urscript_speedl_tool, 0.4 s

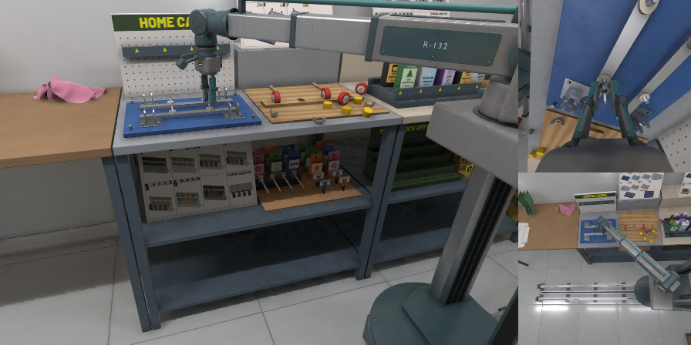R -157 330 1088, 0 100 0, -72 0 70, 17. Base. Camera 1202, 1 49 87, 100 -1 0

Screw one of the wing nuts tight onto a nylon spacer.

speedl(in_tool([0.001, -0.002, 0.018, 0.00, 0.00, 0.00]), a=5)
rq_move(255)
set_base([0.000, 0.000, 0.000])
